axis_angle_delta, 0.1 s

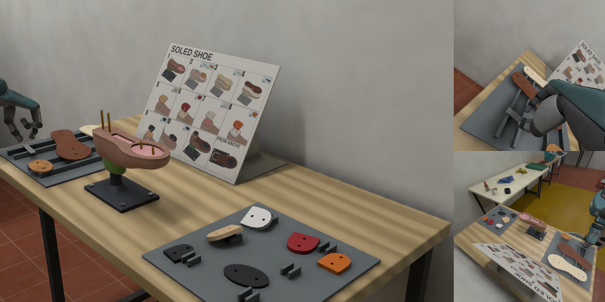R 70 398 837, 0 0 -100, 7 100 0, 6, tips 16 31 123, 16 60 124, 6 44 73. Base. Camera 1376 -16 1306, -71 59 -37, 64 77 0

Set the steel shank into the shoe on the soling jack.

position: -0.2 0.0 0.0; rotation: 0.58 0.82 -0.06 0.2; gripper: 1.2; thumb: 0.0 -0.4 0.1; index: 0.0 0.5 0.1; middle: 0.0 0.0 0.1
base: 0.0 0.0 0.0
